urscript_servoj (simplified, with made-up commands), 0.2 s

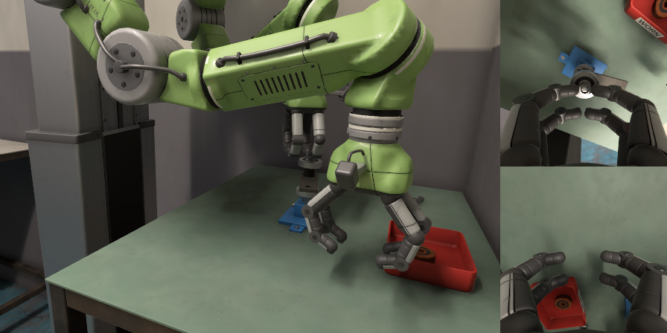R joints 5 -30 60 72 134 128 -31, 419 -229 49, 0 0 -100, -94 34 0, 46, tips 18 -31 130, 18 31 131, -18 31 131, -18 -31 130. L joints -42 -34 66 82 63 -151 -148, 319 -15 120, 0 0 -100, 31 -95 0, 15, tips 19 17 131, 18 -14 131, -18 -10 129, -18 9 129. Torso joints 807. Base. Camera 373 -646 260, -22 94 -25, 97 24 3
right: servoj([0.0951, -0.5162, 1.0527, 1.2495, 2.3474, 2.2356, -0.5410])
right: rq_move(162)
right: set_thumb([0.018, -0.031, 0.130])
right: set_index([0.018, 0.031, 0.131])
right: set_middle([-0.018, 0.031, 0.131])
right: set_ring([-0.018, -0.031, 0.130])
left: servoj([-0.7260, -0.5990, 1.1558, 1.4318, 1.0946, -2.6331, -2.5807])
left: rq_move(225)
left: set_thumb([0.019, 0.017, 0.131])
left: set_index([0.018, -0.014, 0.131])
left: set_middle([-0.018, -0.010, 0.129])
left: set_ring([-0.018, 0.009, 0.129])
set_torso([0.807])
set_base([0.000, 0.000, 0.0000])

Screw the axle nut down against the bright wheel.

right: rq_move(163)
right: set_ring([-0.018, -0.030, 0.130])
left: servoj([-0.7268, -0.6013, 1.1736, 1.4094, 1.0820, -2.6174, -2.5092])
left: rq_move(217)
left: set_thumb([0.019, 0.019, 0.131])
left: set_index([0.018, -0.017, 0.131])
left: set_middle([-0.018, -0.013, 0.129])
left: set_ring([-0.018, 0.012, 0.129])
set_base([0.000, 0.000, -0.0001])
